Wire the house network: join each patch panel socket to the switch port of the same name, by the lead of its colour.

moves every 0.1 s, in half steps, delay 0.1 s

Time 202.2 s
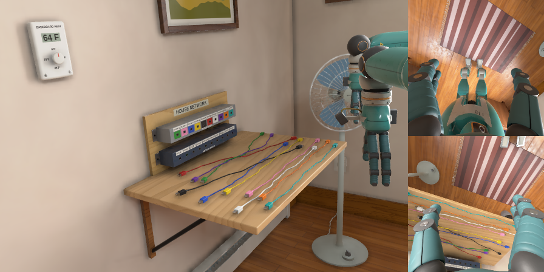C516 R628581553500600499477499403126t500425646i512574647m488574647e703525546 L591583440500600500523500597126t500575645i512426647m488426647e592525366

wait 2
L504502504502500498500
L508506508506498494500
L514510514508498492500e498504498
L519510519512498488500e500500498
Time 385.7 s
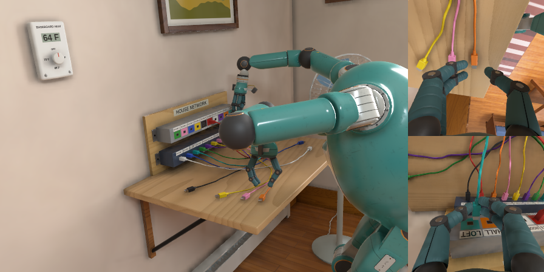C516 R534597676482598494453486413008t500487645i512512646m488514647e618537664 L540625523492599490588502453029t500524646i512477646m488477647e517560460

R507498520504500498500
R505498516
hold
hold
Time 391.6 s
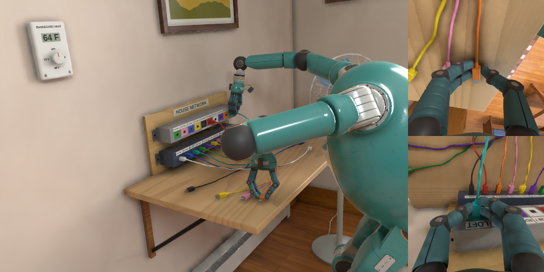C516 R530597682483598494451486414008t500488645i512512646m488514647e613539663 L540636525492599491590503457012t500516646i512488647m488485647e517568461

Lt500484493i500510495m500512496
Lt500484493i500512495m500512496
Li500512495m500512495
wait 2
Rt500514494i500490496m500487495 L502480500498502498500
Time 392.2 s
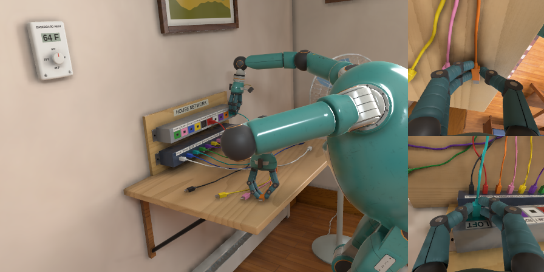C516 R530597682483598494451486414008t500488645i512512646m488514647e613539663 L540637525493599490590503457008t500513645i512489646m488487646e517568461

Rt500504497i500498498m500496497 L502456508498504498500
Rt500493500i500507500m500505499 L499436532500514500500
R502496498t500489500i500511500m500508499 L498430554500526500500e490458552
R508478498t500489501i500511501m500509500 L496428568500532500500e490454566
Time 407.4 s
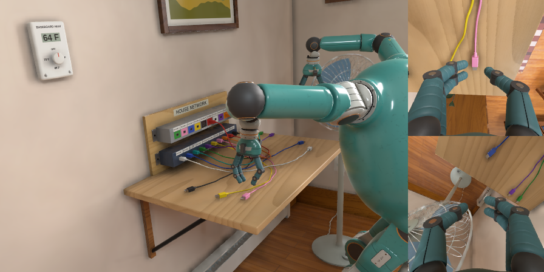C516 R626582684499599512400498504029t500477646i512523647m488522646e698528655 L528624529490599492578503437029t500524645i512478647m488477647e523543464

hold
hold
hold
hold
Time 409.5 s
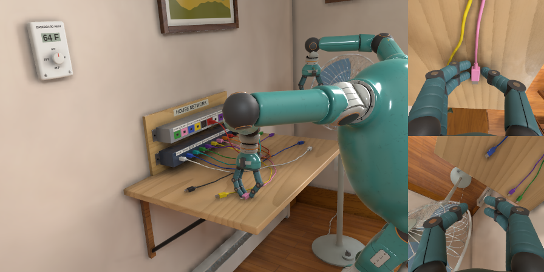C516 R625582685499599512400498504029t500477646i512523647m488522646e697528656 L527637530491599492578502437019t500518645i512482646m488482646e520549467

Lt500506501i500495502
L500500498t500506501
L498498496
L498502496498498500500t500503501
L498506498t500498500
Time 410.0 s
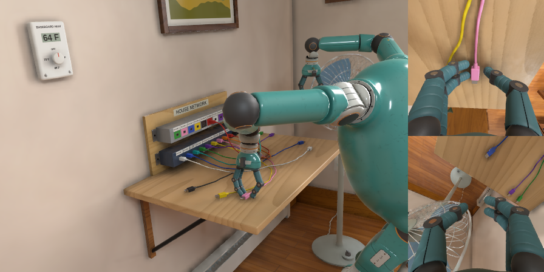C516 R625582685499599512400498504029t500477646i512523647m488522646e697528656 L527636529491599492578502437026t500524646i512479647m488482646e520549466

L500506500t500497500
Lt500495499i500503500m500502500
Lt500492497i500507498m500505499
Lt500491497i500508498m500506499
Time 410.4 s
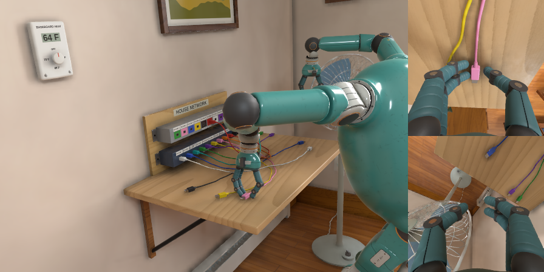C516 R625582685499599512400498504029t500477646i512523647m488522646e697528656 L527636529491599492578502438022t500521646i512480647m488482646e520549467

Lt500501500i500501500m500498500
Lt500504502i500498501m500496501
Li500502501m500498501
L500502500t500502501
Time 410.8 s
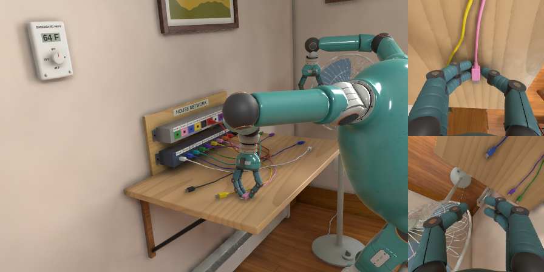C516 R625582685499599512400498504029t500477646i512523647m488522646e697528656 L527637529491599492578502438018t500518645i512483646m488482646e520549467

L498502502i500503501
Li500504501
L500502500i500504500
Li500505500
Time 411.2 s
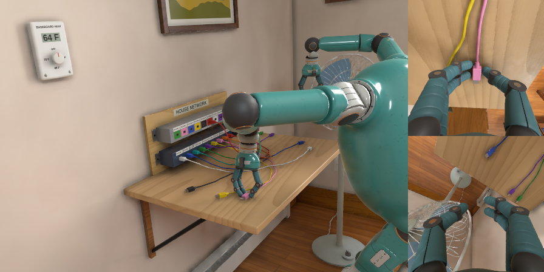C516 R625582685499599512400498504029t500477646i512523647m488522646e697528656 L526636530491599492578502438018t500520645i512486647m488483647e520549467

Li500505500m500499500
Li500505500
Li500505500
Li500505500
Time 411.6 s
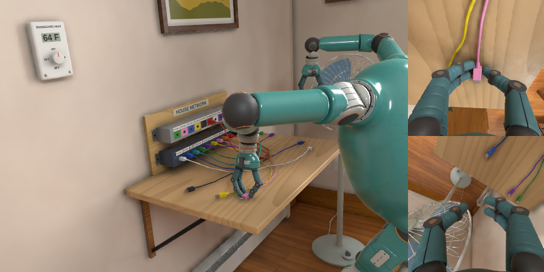C516 R625582685499599512400498504029t500477646i512523647m488522646e697528656 L526636530491599492578502438016t500520646i512490647m488482647e520549467

Lt500499500i500501500m500502500
Lt500493498i500504498m500506498
Lt500487495i500509495m500510496
Lt500484493i500512494m500512495
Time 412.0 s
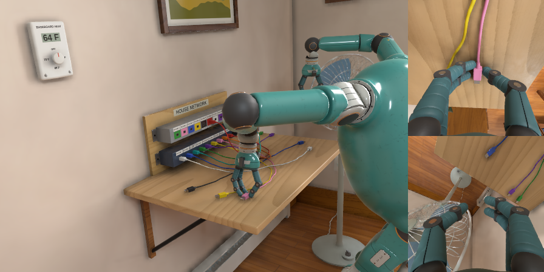C516 R625582685499599512400498504029t500477646i512523647m488522646e697528656 L526636530491599492578502438012t500517645i512492646m488485646e520550467

Lm500509497
Lm500509497
hold
L500498500
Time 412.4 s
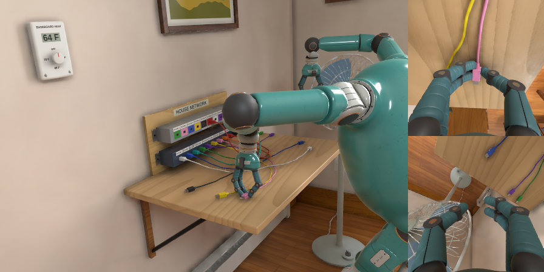C516 R625582685499599512400498504029t500477646i512523647m488522646e697528656 L526637530491599491578502438008t500516644i512493646m488487645e520550467

L500478502500502500500
L496458506500506500500
L491458520500518500500
L483468537500530500500
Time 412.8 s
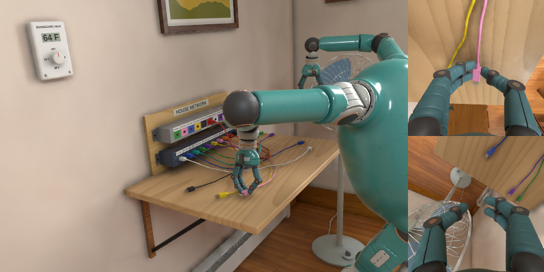C516 R625582685499599512400498504029t500477646i512523647m488522646e697528656 L526631531491599492576502435008t500516644i512493646m488487645e520547467

L479478545500536500500
L480482547500538500500
L482484547500538500500
L481484545500538500500
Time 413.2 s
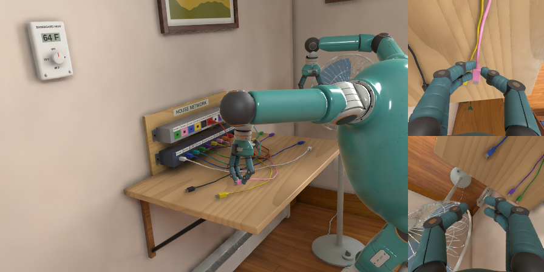C516 R625582685499599512400499504029t500477646i512523647m488522646e697528656 L522626540489599494556501417008t500516644i512493646m488487645e517549473

L481482545500536500500
L480484547502536500500
L481484545502536502500e493500530
L483486539500532502500
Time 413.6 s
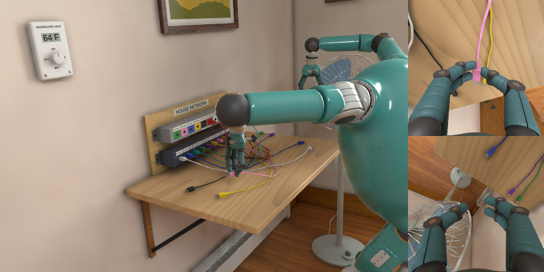C516 R625582685499599512400499504029t500477646i512523647m488522646e697528656 L517623550488599498531502405008t500516644i512493646m488487645e515551479

L487488530500526500500
L491496520500518500500
hold
L498498504500502500500
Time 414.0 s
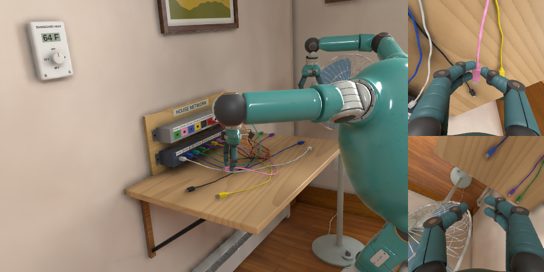C516 R625582685499599512400499504029t500477646i512523647m488522646e697528656 L515620556488599500514502401008t500516644i512493646m488487645e515551483

hold
hold
B501500500
B510502500
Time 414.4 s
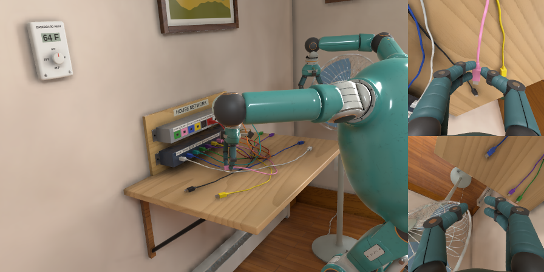C516 R625582685499599512400498504029t500477646i512523647m488522646e697528656 L515620557488599500514502401008t500516644i512493646m488487645e515551483

B523506500
B534508501
B534508501
B523506500
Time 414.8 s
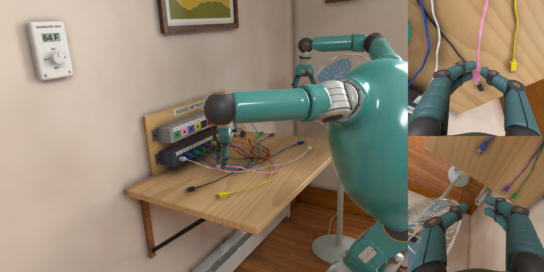C516 R613583692499599512400499503029t500477646i512523647m488522646e687528662 L503621563488599500514501401008t500516644i512493646m488487645e504551490

hold
hold
hold
hold
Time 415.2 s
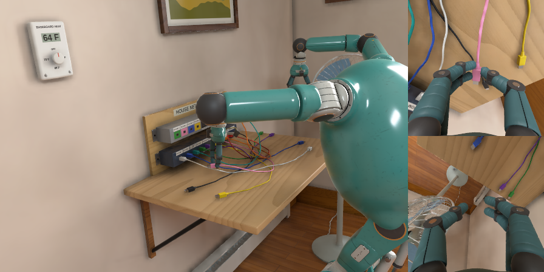C516 R613582692499599512400498504029t500477646i512523647m488522646e685527663 L503620564488599500514502401008t500516644i512493646m488487645e502551491

L496504502
hold
hold
hold
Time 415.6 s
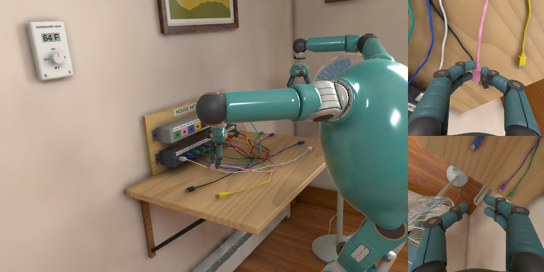C516 R612582693499599512400498504029t500477646i512523647m488522646e685528663 L502620564488599500514502401008t500516644i512493646m488487645e502551491

hold
R497516482500506500500 L494484512502508500500
R499530458500512500500 L491466522502518500500
R500542442500518500500 L487448534504528498500
